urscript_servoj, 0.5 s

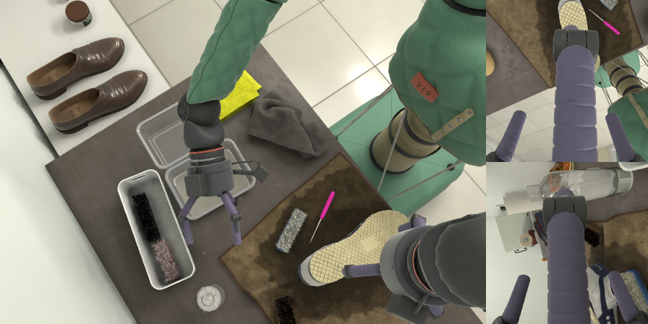R joints 10 52 35 52 72 48 -76, 712 -27 911, 39 83 -39, 31 -52 -79, 102. L joints -9 24 8 91 -23 62 20, 547 158 1107, 0 0 -100, 0 -100 0, 102. Torso joints 271. Camera 722 55 1706, -16 -22 -96, -82 57 0
servoj([0.1774, 0.8992, 0.6104, 0.9128, 1.2636, 0.8370, -1.3244]) # right
rq_move(0) # right
servoj([-0.1567, 0.4222, 0.1373, 1.5858, -0.3935, 1.0850, 0.3573]) # left
rq_move(0) # left
set_torso([0.271])

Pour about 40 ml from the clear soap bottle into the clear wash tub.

servoj([0.1564, 0.9906, 0.5575, 0.8402, 1.2446, 0.8346, -1.2732]) # right
servoj([-0.1566, 0.4230, 0.1372, 1.5850, -0.3935, 1.0852, 0.3570]) # left
